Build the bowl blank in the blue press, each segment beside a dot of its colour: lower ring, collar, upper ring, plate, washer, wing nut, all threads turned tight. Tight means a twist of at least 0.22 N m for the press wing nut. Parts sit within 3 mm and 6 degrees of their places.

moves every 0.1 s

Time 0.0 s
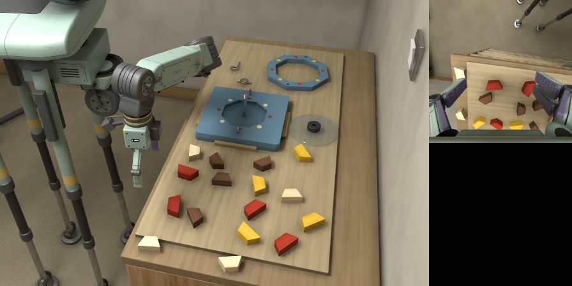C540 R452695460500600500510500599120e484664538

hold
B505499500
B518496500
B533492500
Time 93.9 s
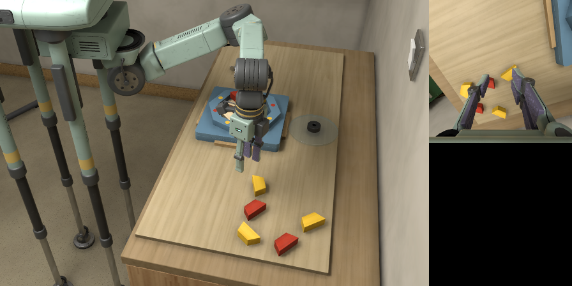C540 R513696464499600501559500581045e512650552

R500524435499515499500
R500525438499515499500
R500524445499513499500
R500522455499511499500
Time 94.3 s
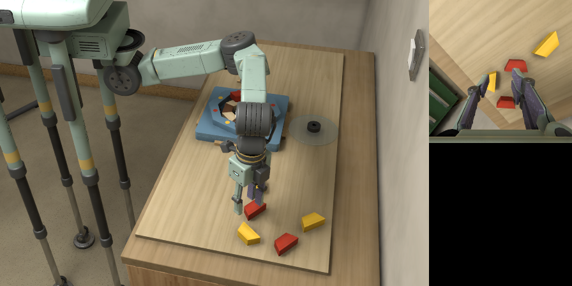C540 R513705438499600501575500566045e511657527

R501517472499507499500
R501512486
R502508495499501500500
R501505498
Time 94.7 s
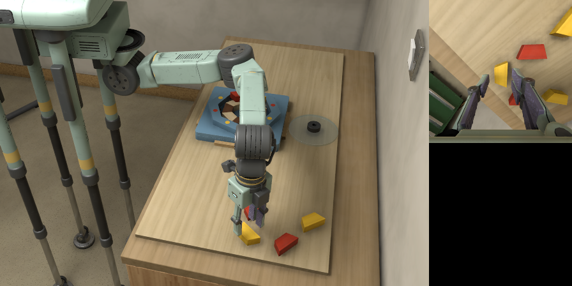C540 R513710430500600500579500561045e509661519

R501503500
hold
hold
hold
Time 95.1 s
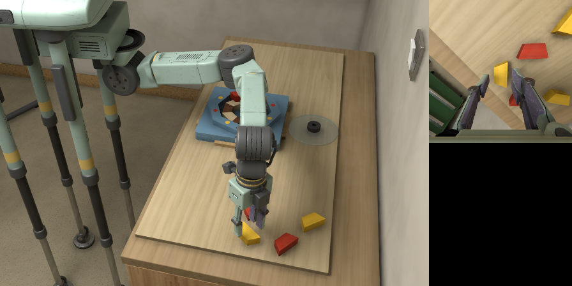C540 R513711430500600500579500561045e509661519

R501504500
R501508500
R501511500
R500511501500500500476
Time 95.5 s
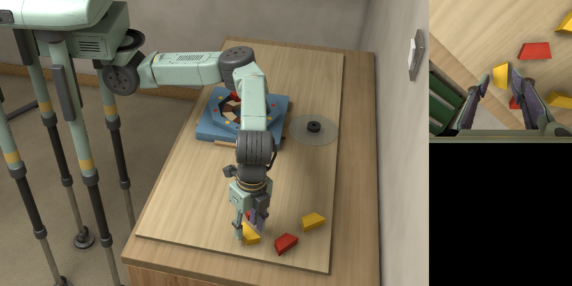C540 R513715430500600500580500561045e510662519

R500508501
R500504500
hold
R500501500
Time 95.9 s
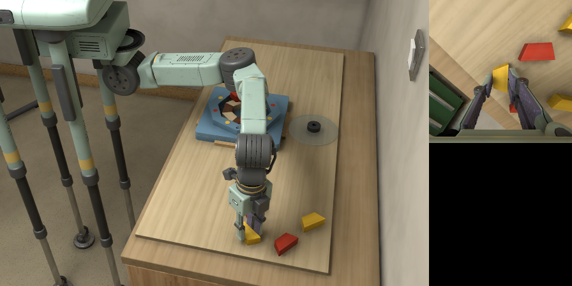C540 R513716430500600500579500561029e510663520

hold
hold
hold
hold
R500491502500499499500
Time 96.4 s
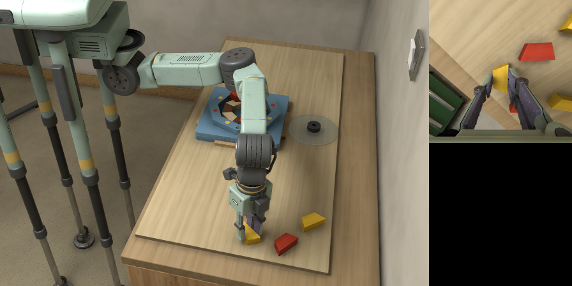C540 R513716430500600500579500561029e510663520

R500480508500496499500
R498470524500489500500
R497468542500482501500e505477539
R497472555500477501500e505475553
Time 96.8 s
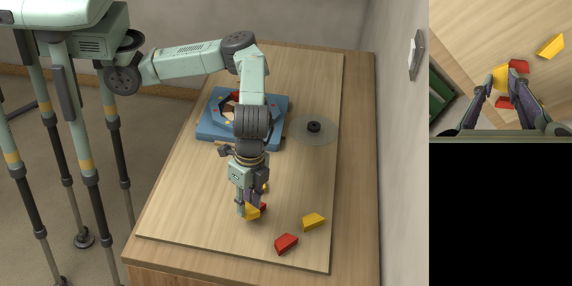C540 R512704442501600499566500575029e511656530

R495478562501473501500
R495484566501471501500
R495488568501471501500e498493565
R495490569501470501500e497504565
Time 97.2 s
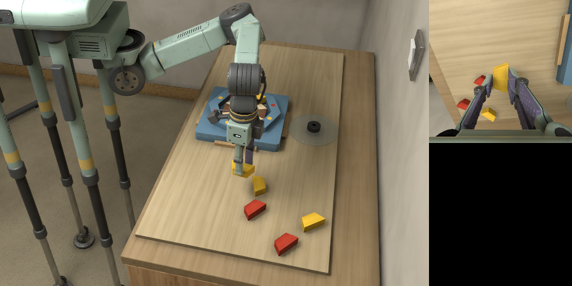C540 R510698470501600499531501595029e511649557

R495492567501471501500e490501563
R495494569501470501500
R495496569501470501500
R495497568501470501500
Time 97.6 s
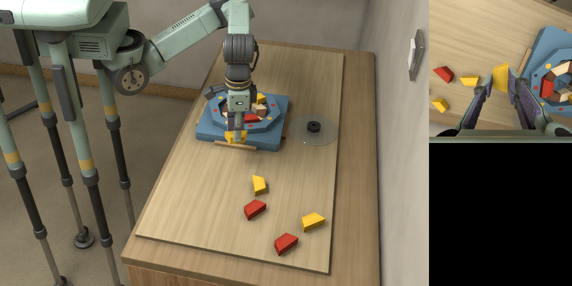C540 R508696499501600499487501599029e504649585

R495498569501470501500
R495500569500470501500
R494501569500470501500
R495502568501470501500e446504554
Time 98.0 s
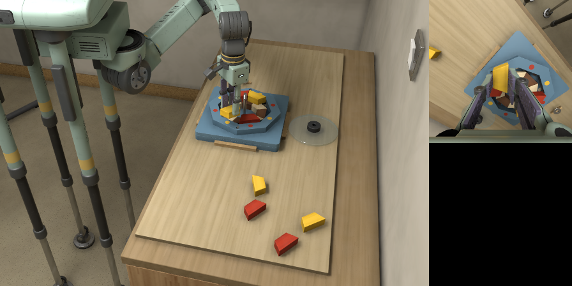C540 R506695528501600499446501584029e486650611

R495503566501471501500e443505548
R496505557501475500500
R497506546501480500500e454502526
R498506529501487500500e467497515
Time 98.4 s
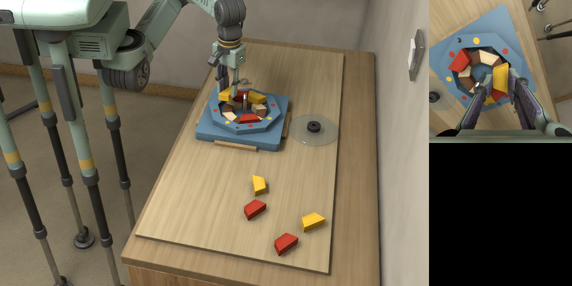C540 R504698550500600500421501562029e464653628

R499505515500493500500e483499507
R500504506
R500504502
hold
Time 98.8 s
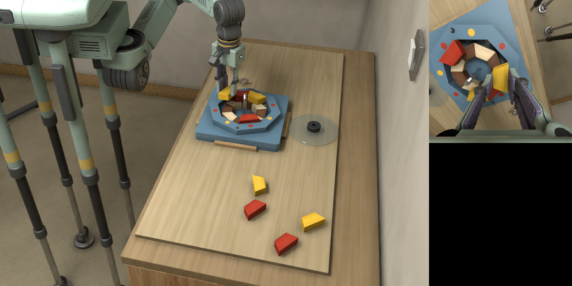C540 R504699552501600500419501559029e459653630

hold
hold
R501504500
R501508500501500501500
R501510500
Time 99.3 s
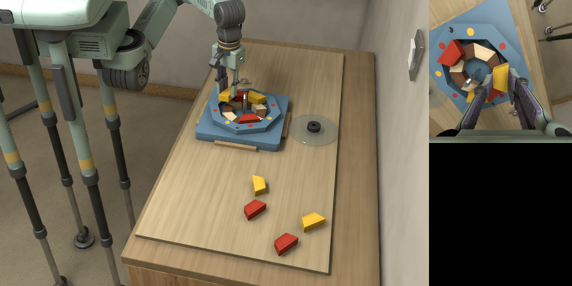C540 R504701552500600500419500559029e460653630

R500511500
R500510501
R500509502
R500506501
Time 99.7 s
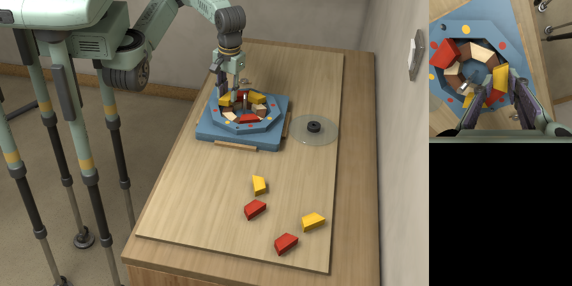C540 R504705553500600500419499559029e460655631

R500504501500500500510
R500502501500500500507
hold
hold
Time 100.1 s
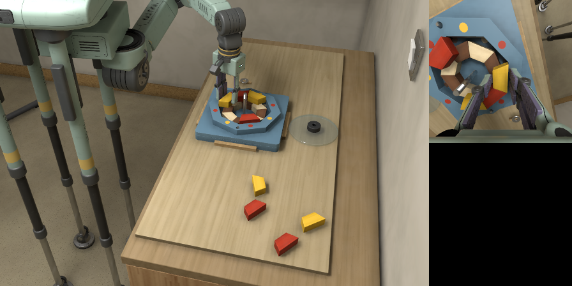C540 R504707553500600500419499559036e460656631

hold
hold
R500493497
R500487492500498500509
R500484476500494500500
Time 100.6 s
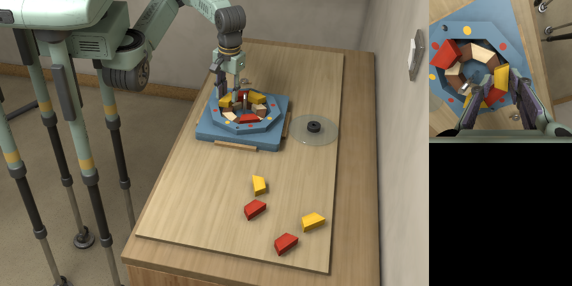C540 R504704551500600500419500558036e461654630

R500486459500490500500e532482476
R501491446500488499500e549491467
R503495442500487500500e555497461
R505498438499486500500e558503454
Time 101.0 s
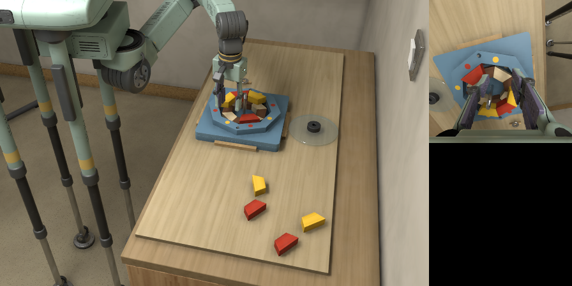C540 R504699531500600501410500544045e479648617

R508501438499485500500e552502449
R511504440499485500500e547506447
R514505439500485499500e540502444
R517507441499486499500e535508444
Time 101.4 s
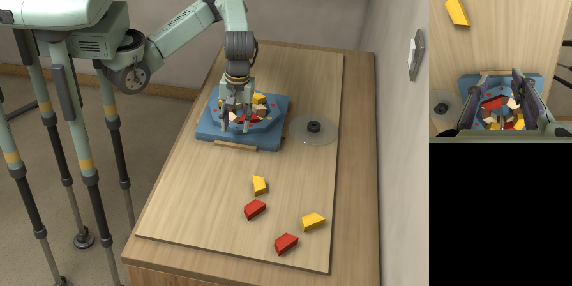C540 R508700508499600501403499526045e500649594

R520508442499486499500e530510445
R522511444499486500500e523507447
R523513447499486499500e516503449
R521515455499488499500
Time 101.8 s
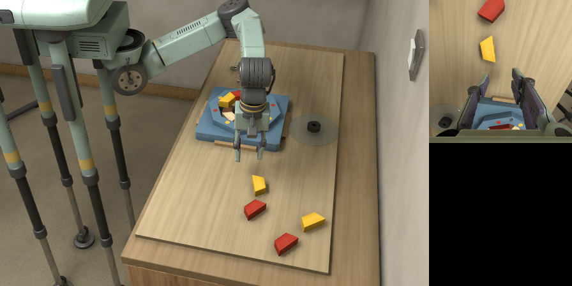C540 R517705481499600501400499503045e510652570

R518516464499490499500
R512514479
R506511492499498499500
R503507499
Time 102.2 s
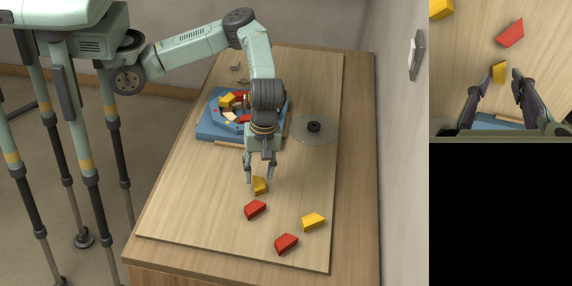C540 R522710470500600500400500494045e513654560

R502505501
R501503501500500500500
hold
hold
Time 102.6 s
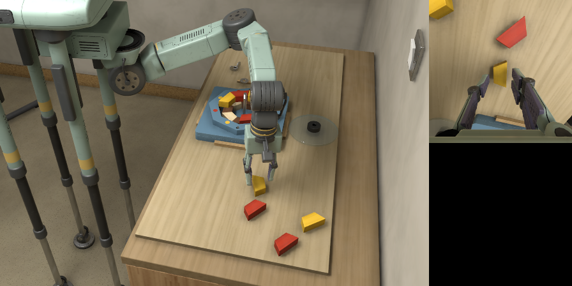C540 R523711470500600500400500493045e513655560

R501504500
R501508500
R501511500
R500511500500500500476
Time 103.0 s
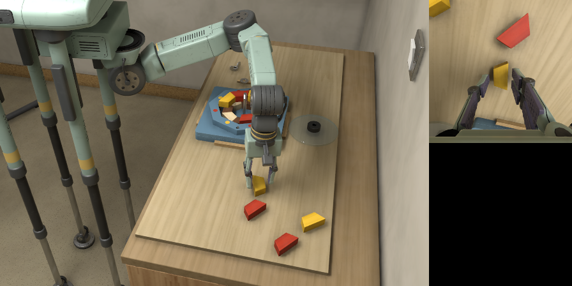C540 R523714470500600500400500493045e513656560

R500507500
R500504500
hold
hold
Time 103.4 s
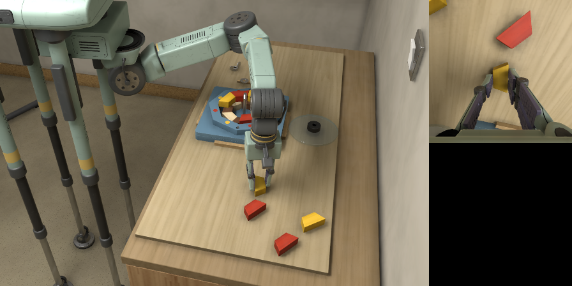C540 R523716470500600500400500493029e514657560

hold
hold
hold
R499492503500498500500
R498483510500496500500
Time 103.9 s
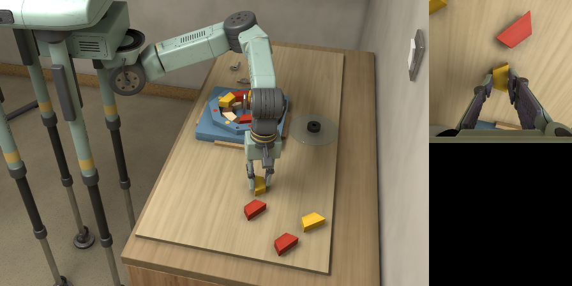C540 R523715471500600500400500492029e513657561

R494476526500490500490
R489474541500483500500e487486540
R486476554500478500500e486497551
R485480558500477501500e483501554
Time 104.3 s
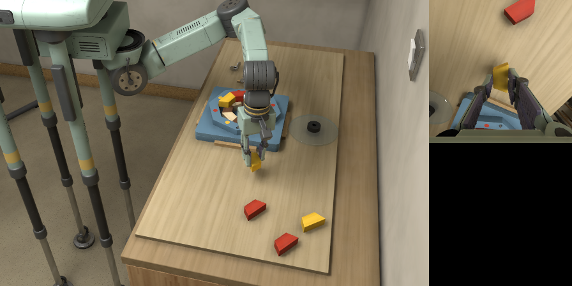C540 R520706483501600499403501475029e509652576

R484483562501475501500
R484486562501475501500
R484489562501475501500
R484491562501474501500
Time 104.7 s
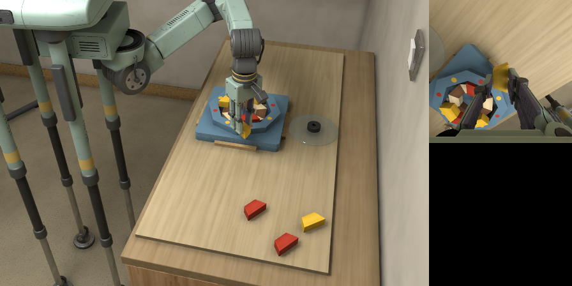C540 R512699513501600499421500439029e495650601

R486495553501478501500
R489498542501483501500
R493502526500489501500
R496504514500494501500
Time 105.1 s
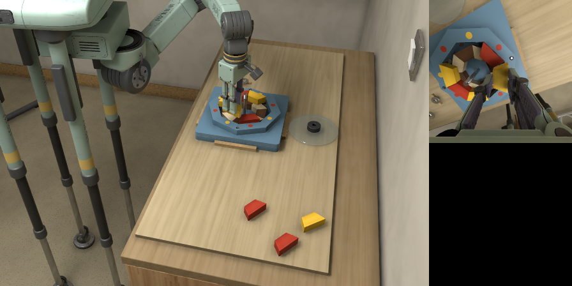C540 R507698531500600500439500420029e481650616

R499505505
R500504501
hold
R500501500
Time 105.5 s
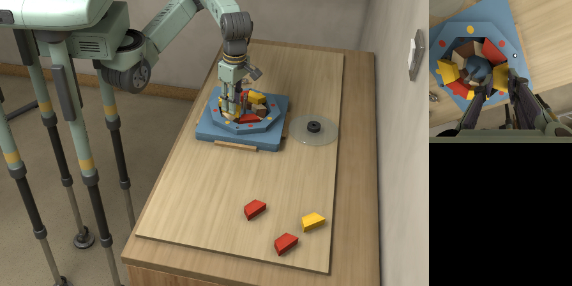C540 R507699532500600500441500419029e480651617

hold
hold
R501503500500499499500
R501507500
R500510500
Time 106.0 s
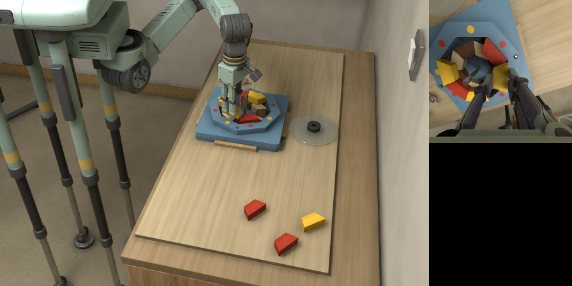C540 R507701532500600500442500419029e480651617

R500511500
R500510500
R500509499
R500506498
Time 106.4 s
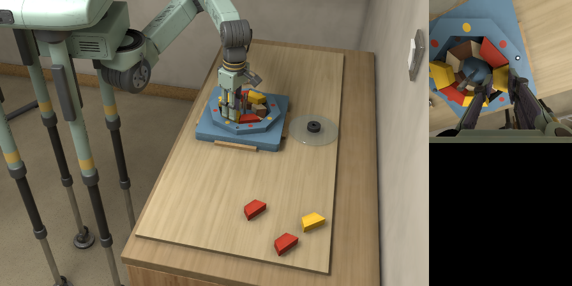C540 R507705532500600500442500419029e480653618

R501504499500500500510
R501502499500500500507
R500501500
hold
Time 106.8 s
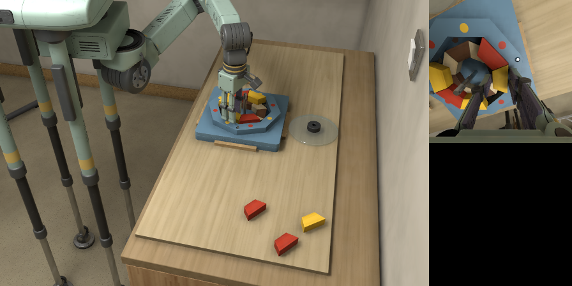C540 R507707531500600500441500419036e481653618

hold
hold
R501493496500499500500
R501486490500496500509
